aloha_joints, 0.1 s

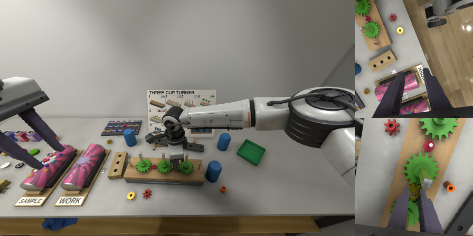R joints 97 -4 -112 77 -77 70 -29, 435 71 88, 0 0 -100, 96 29 0, 17. L joints 134 84 -97 129 -61 115 -43, 270 350 328, 0 0 -100, -100 7 0, 37. Torso joints 390. Base. Head 10 38. Camera 155 14 572, 78 13 -61, 17 -99 0
[2.345, 1.465, -1.685, 2.248, -1.064, 2.013, -0.748, 0.29, 1.701, -0.071, -1.962, 1.348, -1.339, 1.218, -0.512, 0.13, 0.390, 0.000, 0.000, 0.000, 0.167, 0.662]

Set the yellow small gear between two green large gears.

[2.345, 1.465, -1.685, 2.247, -1.063, 2.014, -0.748, 0.29, 1.702, -0.071, -1.962, 1.349, -1.339, 1.217, -0.503, 0.24, 0.390, 0.000, 0.000, 0.000, 0.164, 0.662]
